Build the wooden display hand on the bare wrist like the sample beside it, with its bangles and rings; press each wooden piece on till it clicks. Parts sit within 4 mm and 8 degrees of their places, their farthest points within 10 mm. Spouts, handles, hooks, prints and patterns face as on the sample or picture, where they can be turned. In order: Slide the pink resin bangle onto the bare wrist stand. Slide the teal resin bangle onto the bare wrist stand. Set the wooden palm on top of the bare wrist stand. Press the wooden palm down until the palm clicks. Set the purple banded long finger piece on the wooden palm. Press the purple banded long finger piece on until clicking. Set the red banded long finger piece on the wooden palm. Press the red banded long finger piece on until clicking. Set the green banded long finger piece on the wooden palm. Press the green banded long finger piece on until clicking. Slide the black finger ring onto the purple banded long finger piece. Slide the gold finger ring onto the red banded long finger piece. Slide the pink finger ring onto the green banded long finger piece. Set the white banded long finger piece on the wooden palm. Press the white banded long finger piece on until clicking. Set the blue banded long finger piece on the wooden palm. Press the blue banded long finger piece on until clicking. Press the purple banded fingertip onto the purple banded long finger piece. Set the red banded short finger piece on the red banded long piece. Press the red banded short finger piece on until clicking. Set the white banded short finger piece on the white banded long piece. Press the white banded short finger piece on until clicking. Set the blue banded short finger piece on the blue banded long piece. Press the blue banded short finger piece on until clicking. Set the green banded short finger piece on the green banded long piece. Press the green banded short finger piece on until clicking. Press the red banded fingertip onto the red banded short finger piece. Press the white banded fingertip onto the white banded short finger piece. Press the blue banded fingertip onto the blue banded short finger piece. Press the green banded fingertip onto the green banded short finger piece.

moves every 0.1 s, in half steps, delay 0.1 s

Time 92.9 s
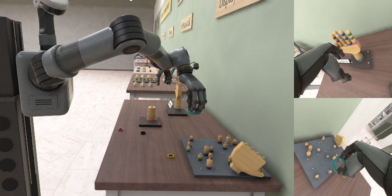C513 R548553465500600501550500413037t515520623i526572625m506575625r486567621e486487410 L528551587500600499420500440067t517496623i527412624m506412625r484412621e422498597

R459488577500464500500
R461488575500464500500
R461490575501464501500
R459492577501464501500e500488527
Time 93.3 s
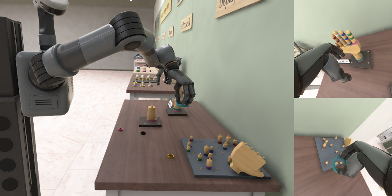C513 R539550482500600501572500431037t515520623i526572625m506575625r486567621e486486415 L528551587500600499420500440067t517496623i527412624m506412625r484412621e422498597

R460492580500464500500e500488533
R460490580500464500500e500492533
R458492581500464500500e500494533
R458494581501462501500e500496535
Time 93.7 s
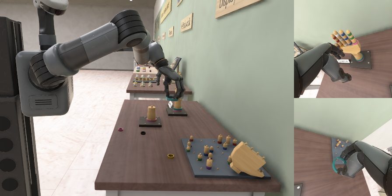C513 R529549499500600500588500453037t515520623i526572625m506575625r486567621e486483423 L528551587500600499420500440067t517496623i527412624m506412625r484412621e422498597

R456494584501462501500e500498538
R454494586501464499500t504523495e501500544
R453496590501466499500t504521495e499500548
R450498593501466501500e497502554
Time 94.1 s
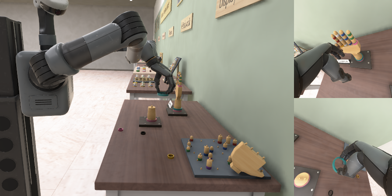C513 R519548518500600500598500479037t515520623i526572625m506575625r486567621e486483433 L528551587500600500420500440067t517496623i527412624m506412625r484412621e422498597

R452502588500468500500t504523495e495506553
R457508580501472499500t504526493i499485496m500490497e494508551
R467516559503478500500t505529492i499483496m500489497
R479522535501486501500t505530491i499482495m500488497
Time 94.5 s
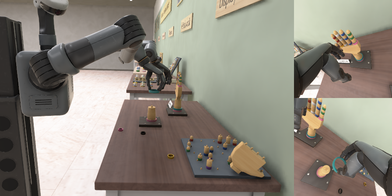C513 R510550536500600500600500501037t514520623i526572625m506575625r486567621e485485444 L528551587500600499420500440067t517496623i527412624m506412625r484412621e422498597

R492516515t505527492i499484496m500489497
Rt504521495i499488497m500491498
hold
hold
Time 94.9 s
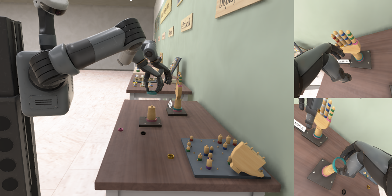C513 R509552538499600500600501503037t514520623i526572625m506575625r486567621e485486445 L528551587500600499420500440067t517496623i527412624m506412625r484412621e422498597

R502512486
R507528471
R512544457
R516556444
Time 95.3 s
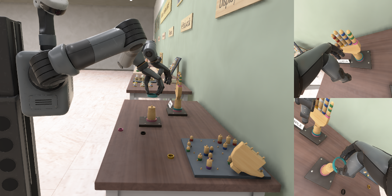C513 R510557532499600500600501503037t514520623i526572625m506575625r486567621e487488441 L528551587500600499420500440067t517496623i527412624m506412625r484412621e422498597

R516568436e515518451
R517574434e513520453
R517578434e514528456
R516582438e512534460
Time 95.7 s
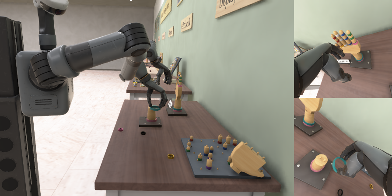C513 R514573518499600500600501503037t514520623i526572625m506575625r486567621e490493430 L528551587500600499420500440067t517496623i527412624m506412625r484412621e422498597

R513582447e510536471
R510580460
R505564477
R501548490
